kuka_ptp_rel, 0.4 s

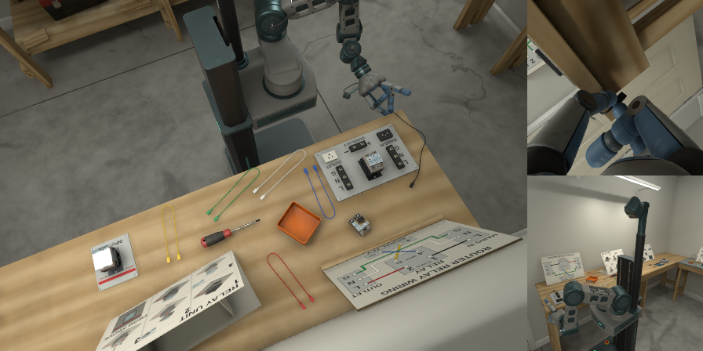R joints -81 99 64 117 68 -27 -20, 379 -231 840, 18 -93 -33, 95 25 -18, 0, tips 0 -9 160, -24 0 99, 0 8 154, -126 0 136. Torso joints 573. Base. Camera -241 -755 1996, 8 38 -92, 92 -37 -7

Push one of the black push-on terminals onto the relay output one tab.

PTP_REL {A1 -0.06, A2 0.01, A3 -0.01, A4 0.04, A5 0.04, A6 0.03, A7 0.07}
SET_thumb({thumb_x 0.0, thumb_y -14.4, thumb_z 2.1})
